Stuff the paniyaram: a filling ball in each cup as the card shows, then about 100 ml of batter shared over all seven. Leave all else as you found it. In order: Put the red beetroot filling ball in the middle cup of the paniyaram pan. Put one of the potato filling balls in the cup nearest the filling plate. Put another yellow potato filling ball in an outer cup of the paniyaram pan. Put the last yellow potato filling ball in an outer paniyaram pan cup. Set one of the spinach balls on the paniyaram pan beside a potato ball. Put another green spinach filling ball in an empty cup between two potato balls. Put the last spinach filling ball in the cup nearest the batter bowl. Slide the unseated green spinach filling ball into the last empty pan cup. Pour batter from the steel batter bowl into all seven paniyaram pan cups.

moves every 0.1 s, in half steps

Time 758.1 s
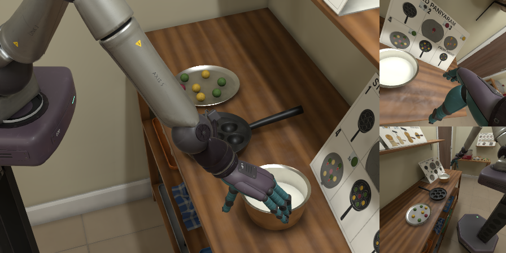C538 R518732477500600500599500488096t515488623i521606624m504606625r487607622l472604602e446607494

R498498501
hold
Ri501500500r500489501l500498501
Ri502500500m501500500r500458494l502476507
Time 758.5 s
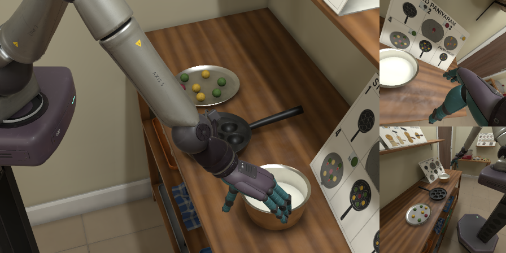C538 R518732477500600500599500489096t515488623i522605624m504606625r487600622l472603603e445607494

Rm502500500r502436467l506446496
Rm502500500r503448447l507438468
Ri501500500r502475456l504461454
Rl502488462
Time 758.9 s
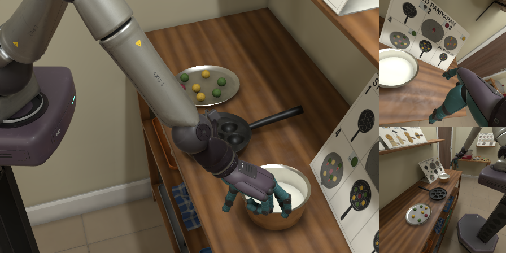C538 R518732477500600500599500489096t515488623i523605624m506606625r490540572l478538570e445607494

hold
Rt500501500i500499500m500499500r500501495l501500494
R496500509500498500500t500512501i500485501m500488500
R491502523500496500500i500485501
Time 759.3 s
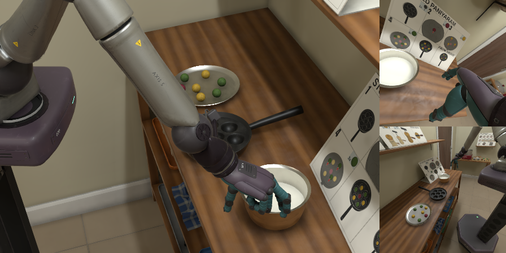C538 R518732477500600500599500489089t515494624i524597626m506600625r490540567l479539560e445606494

R484504550500490500500t500515501i500487500m500488500
R477506578500486500500t500513500i500489500m500488500
R469510609500480500500t500514500i500488500m500488500
R464512633500476500500t500513500i500488500m500488500
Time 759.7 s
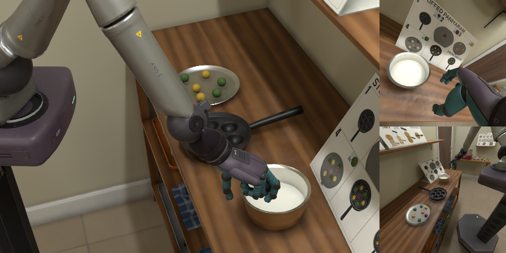C538 R514734491500600500600500498057t515511624i524581625m506585625r490540567l479539559e448605502

R458514647500472500500t500511500i500494500m500488500
R455514654500472500500t500503500i500495500m500495500
R456514656500470500500t500502500i500496500m500495500
R456514658500470500500t500498500i500499500m500499500
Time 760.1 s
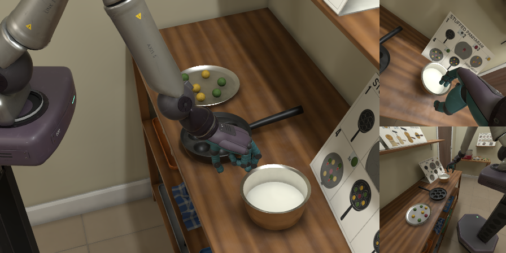C538 R508736517500600500599500514043t515517624i524574625m506576625r490540567l479539559e450603519

R456514658500470500500t501509499i500496500m500494499r500500498l500500499e499502606
R454514659500470500500t500503500i500499500m500498500r500500499l500501500
R454514659500470500500t500510499i500494499m500495499r500500498l500500499
R454514657500470500500t499498500i500501500m500501500r500500501l500500501
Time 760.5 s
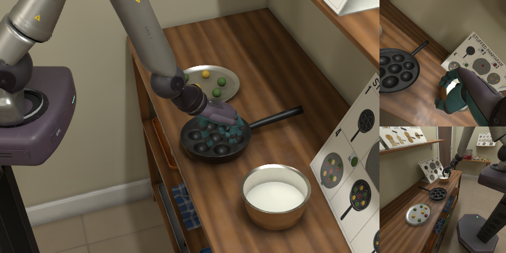C538 R501739544500600500595500531033t515524624i524571625m506572625r490540565l479539559e449604536

R456514656502470499500
R456514656502470499500r500500501
R454514657502470499500
R454514659500470500500
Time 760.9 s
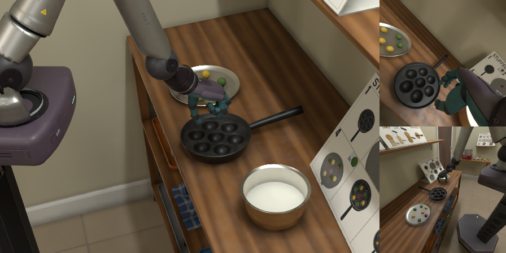C538 R494741570500600500588500547039t515520624i524573625m506574625r490540566l478539560e446605551

R456514658500472500500
R456514656500470500500
R456514656502470499500e465524581
R454512657502470499500e464528577
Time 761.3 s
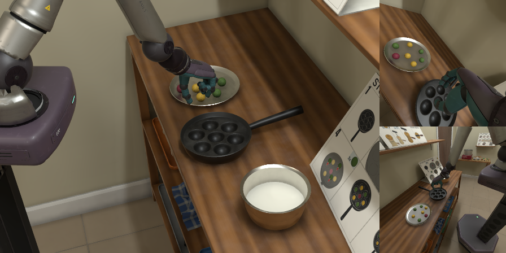C538 R488744597500600500579500562039t515520624i524573625m506574625r490540566l478539560e441609565

R454512657500470500500e467530573
R454512659500472500500e473532563
R456514656500470500500e478538559
R457518652502470499500e485544555
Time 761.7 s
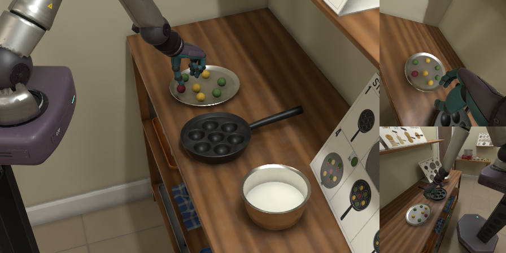C538 R481747624499600499567501574039t515520624i524573625m506574625r490540566l478539560e436614576

R462520638502472499500e492546550
R466526616502478499500e499548544
R475526585502484499500e501544535
R483526552e499538529
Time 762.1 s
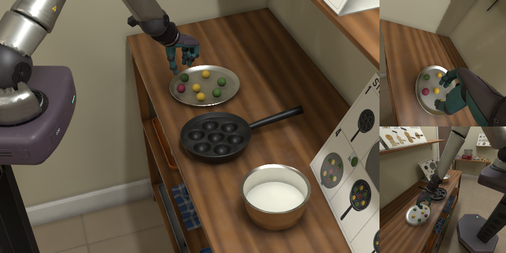C538 R476751643500600500557500582039t515520624i524573625m506574625r490540566l478539560e436622584

R490520525e499526519
Re499516513
hold
hold
hold
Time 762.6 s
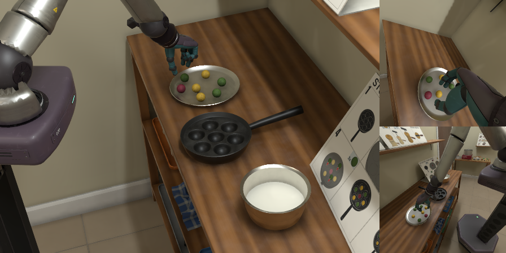C538 R475753645500600500556500583039t515520624i524573625m506574625r490540566l478539560e435625586

hold
hold
R497496497
hold
R497496497
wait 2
R496512499
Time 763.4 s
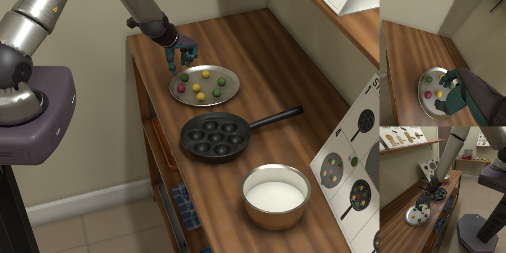C538 R475753645500600500557500583039t515520624i524573625m506574625r490540566l478539560e435624586

R494526502499498498500
R491546504
R489556505500498500500
R489554505500498500500
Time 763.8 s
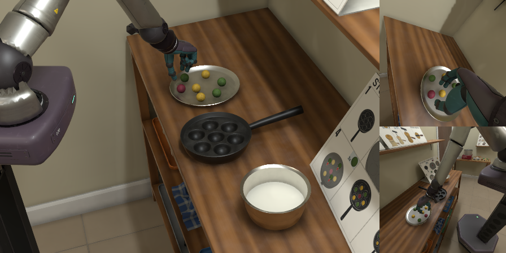C538 R474759645500600500556500583039t515520624i524573625m506574625r490540566l478539560e435629590

R492540502
R496522499
R498508499
R498502499
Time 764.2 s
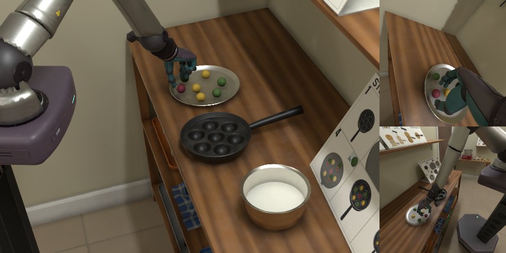C538 R474765646500600500555500583039t515520624i524573625m506574625r490540566l478539560e435634592

hold
hold
hold
R498518499t500505500i500495500m500496500
R498536499
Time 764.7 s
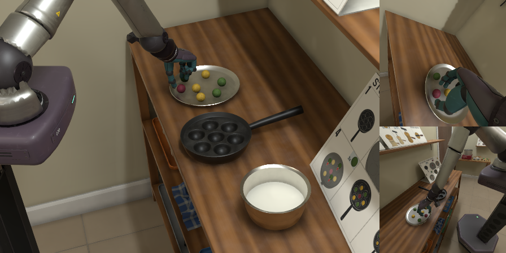C538 R474766646500600500555500583035t515522624i524571625m506572625r490540566l478539560e435634592

R498544499i500495500m500496500
R498534499t500504500i500495500m500496500
R500518500i500495500m500496500
Rt500503500i500495500m500496500
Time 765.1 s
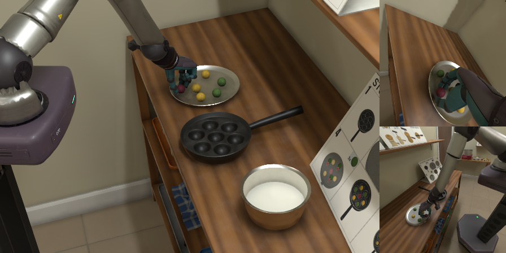C538 R474772646500600500555500583024t515526624i524565625m506567625r490540566l478539560e436640594

Rt500503500i500495500m500496500
Rt500503500i500495500m500496500
Rt500499500i500494500m500496500
Rt500502499i500498499m500500499
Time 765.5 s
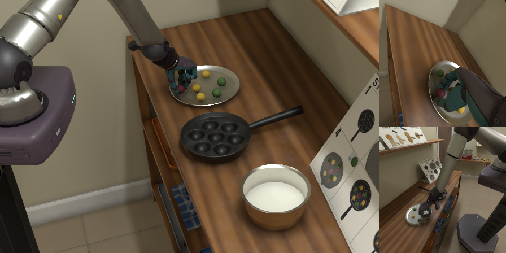C538 R474772646500600500555500583021t515526624i524560626m506563625r490540566l478539560e436640595

Rt501508498i499498499m500499499r500500497l501500498
R497496497
R498486499m500498499r500500497l501500497
R498468499i500496499m500497499r500500497l501500497
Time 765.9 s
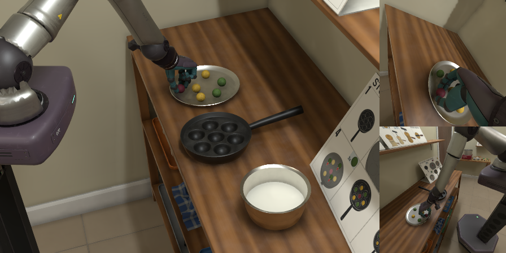C538 R474771646500600500555500583019t515529624i523562626m506564625r490540563l479539557e436640594

R500444494r500500497
R504422484r500500497l500500498
R517412454500508500500r500500497l500500498
R531416422500516500500
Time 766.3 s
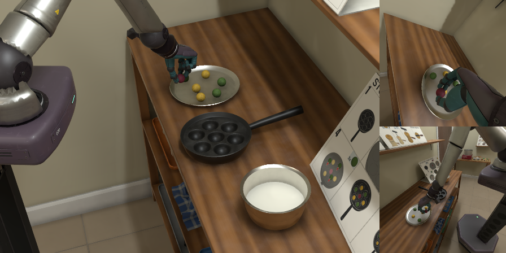C538 R475759642500600500557500582019t515529624i524561626m506564625r490540560l479539554e436630590

R546436389500524500500
R551460371500530500500r500501498l500501499
R555480362500532500500
R558492359500532500500
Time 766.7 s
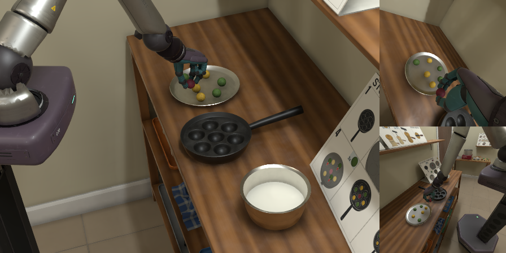C538 R484753621500600500570500572019t515529624i524561626m506564625r490541558l478540553e438620581

R558496359500532500500r500502499l500501499
R558500357500532500500
R554504360500532500500
R553510369500530500500
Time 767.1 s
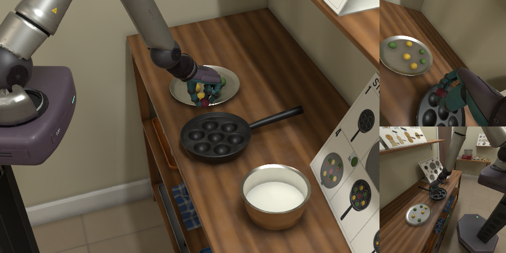C538 R494753598500600500582499558019t515529624i524561626m506564625r490542557l478541552e445618573

R546520389500526500500
R535528410498520501500
R520532443e530528494
R510528468e519526503
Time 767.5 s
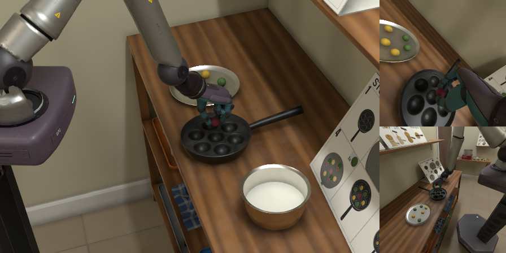C538 R499758584500600500588500548019t515529624i524561626m506564625r490542557l478541552e451621567

R503518487e510518506
Re505510503
hold
hold
hold
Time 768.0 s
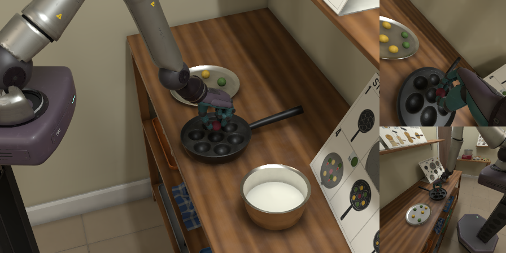C538 R500759583500600500588500548019t515529624i524561626m506564625r490542557l478541552e453623568

R496508499
R494520500
R494534500
R494542502
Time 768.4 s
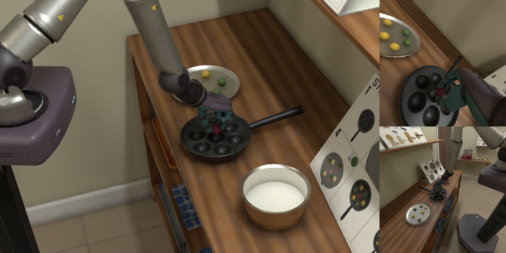C538 R499763583500600500588500548019t515529624i524561626m506564625r490542557l478541552e454626569

R496538501
R496530499
R497518497
R498508499502500499500
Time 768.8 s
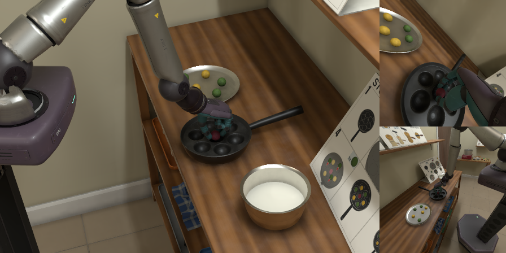C538 R499768583500600500588500548019t515529624i524561626m506564625r490542557l478541552e456631571

hold
hold
hold
hold
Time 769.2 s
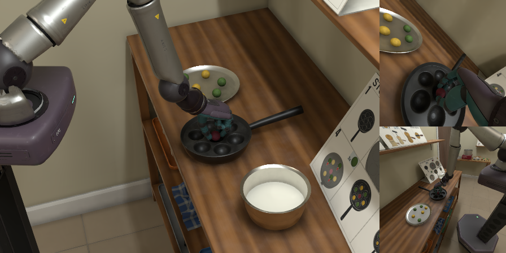C538 R499768583500600500588500548019t515529624i524561626m506564625r490542557l478541552e456631571

R499484498t501504499i499497499
R498466501t500501500i500499500m500499500
R494440516t500499500i500501500m500501500
R488424540500496500500t500497500i500504500m500504500
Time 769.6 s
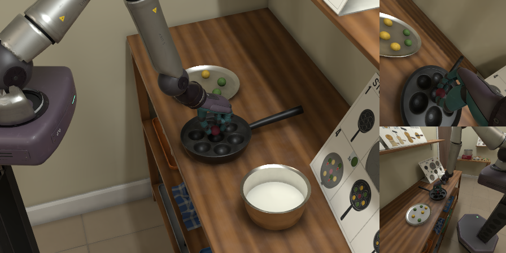C538 R499762584500600500588500548021t515527624i524562626m506565625r490542557l478541552e454627570

R480430582500486500500t500495500i500505500m500506500
R473446619500474500500t500491500i500512500m500509500r500499504l500499503e449464526
R465470645500466500500t500495500m500506500e456490538
R464490656500466500500i500506499
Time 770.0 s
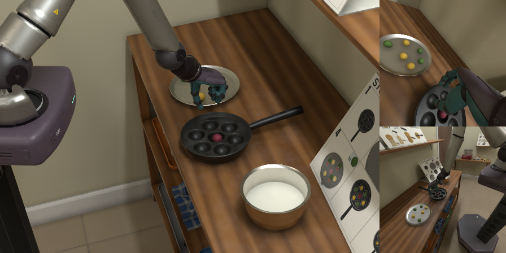C538 R495754604500600500580500560038t515520624i524573626m506573625r490541561l478540555e446620573

R464508656500466500500r500500502l500500502
R465522650500466500500r500500502
R468540624500472500500
R475550593502482499500i500500501r500500502l501500502
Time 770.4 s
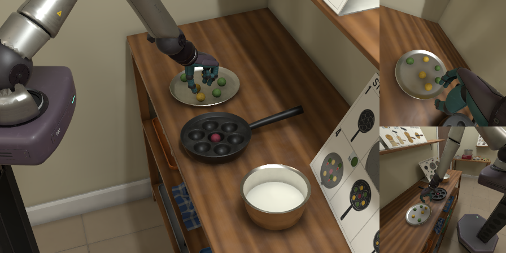C538 R490759628500600499568501574038t515520624i524573625m506573625r490541563l478540556e444626581

R484550556502490499500r499500502
R491540527
R496524509r500500502l500500502
Rr500499501
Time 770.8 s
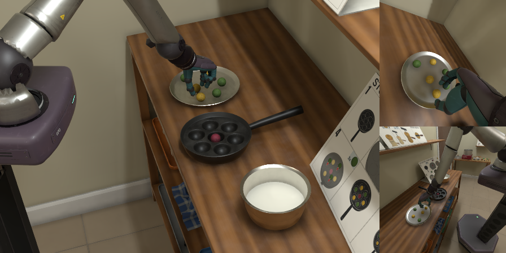C538 R488765634500600500565500576038t515520624i524573626m506573625r490541565l479540559e444634585

Rr500499501
Rr500499501l500499501
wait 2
R499516498t500504501i500493500m500496501
R502534499
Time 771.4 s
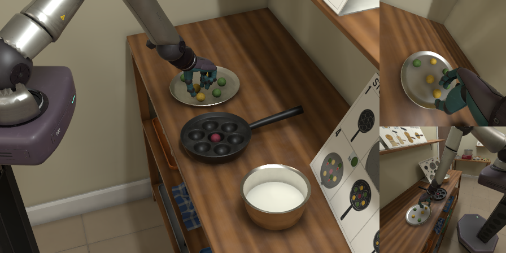C538 R489767634500600500565500576034t515522624i524570626m506572625r490540566l478539560e444635586

R502540499t500504500i500493499m500496500
R499534498t500506500i500493500m500494500
Rt500506500i500494500
Ri500495500m500495500
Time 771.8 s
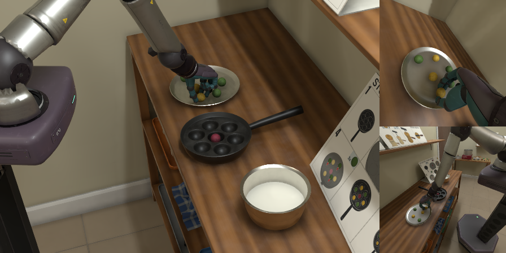C538 R489772634500600500565500576021t515528625i524562626m506566626r490540566l478539560e446640588

R498500499i499498500m500494500
Rt501503499i499497499m500499499
Rt501508498i499495499m500498499r500500498l501500498
Rr500500497
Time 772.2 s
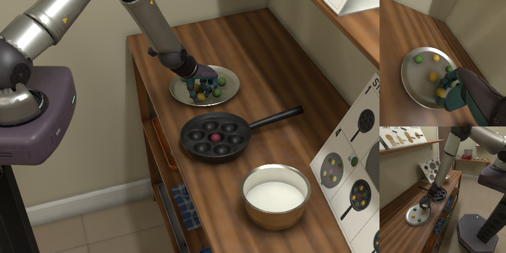C538 R489772634500600500565500576020t515528625i524562626m506565625r490540565l479539559e445640588

Rt501507498i499496499l501500497
R498498499r500500497l501500497
R498486499m500497499r500500497
R499468498t500506499l500500498
